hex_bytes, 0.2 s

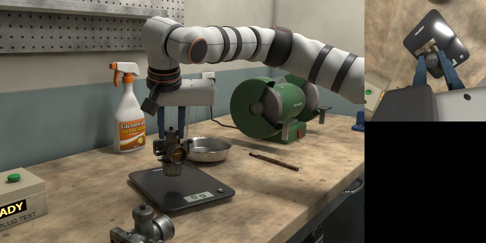R -38 187 706, -2 94 34, 100 0 5, 28. Camera 324, 0 23 97, 100 0 0

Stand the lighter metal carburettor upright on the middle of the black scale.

8538488467668059B8CE4
